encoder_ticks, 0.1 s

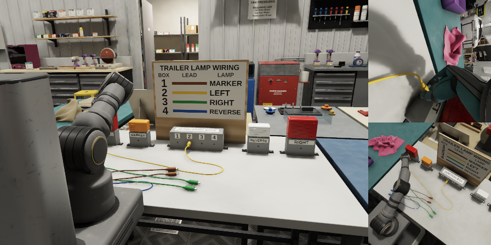R joints 2 63 46 68 139 -30 121, 611 270 39, 48 -19 -85, 3 98 -21, 3, tips 13 28 105, 13 51 106, 6 37 55. Torso joints 514. Base. Camera -447 -358 463, 94 20 -29, 21 -98 -3
2075,2763,2566,2827,3632,1712,3424,3,13,28,105,13,51,106,6,37,55,514,0,0,2048

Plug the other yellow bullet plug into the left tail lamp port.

2074,2764,2566,2825,3631,1712,3424,0,13,40,101,15,39,102,6,37,54,514,0,0,2048
